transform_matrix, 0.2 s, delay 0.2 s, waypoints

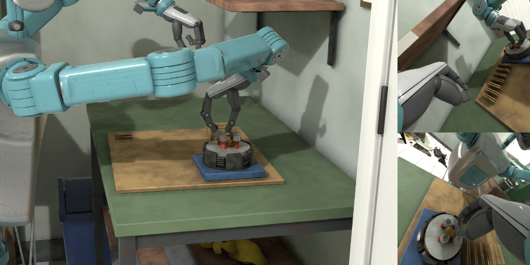R 556 -282 116, 0 -1 -100, -77 64 0, 17, tips 15 31 124, 24 62 126, 6 63 125. L 622 25 236, 13 -12 -98, -73 66 -17, 1, tips 16 -35 124, 16 -59 125, 7 -43 74. Base. Camera -154 -1614 561, 42 86 -29, 90 -44 1
right matrix: -0.636 -0.771 -0.001 0.556 -0.771 0.636 -0.007 -0.282 0.006 -0.003 -1.000 0.116; gripper: 0.017; thumb: 0.015 0.031 0.124; index: 0.024 0.062 0.126; middle: 0.006 0.063 0.125
left matrix: -0.667 -0.733 0.130 0.622 -0.745 0.657 -0.117 0.025 0.000 -0.175 -0.985 0.236; gripper: 0.001; thumb: 0.016 -0.035 0.124; index: 0.016 -0.059 0.125; middle: 0.007 -0.043 0.074
base: 0.000 0.000 0.000

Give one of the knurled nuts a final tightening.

right matrix: -0.644 -0.765 0.004 0.556 -0.765 0.644 0.002 -0.283 -0.004 -0.001 -1.000 0.105; thumb: 0.014 0.031 0.124; middle: 0.006 0.063 0.126
left matrix: -0.668 -0.733 0.130 0.623 -0.745 0.657 -0.117 0.024 0.000 -0.175 -0.985 0.235; thumb: 0.016 -0.034 0.125
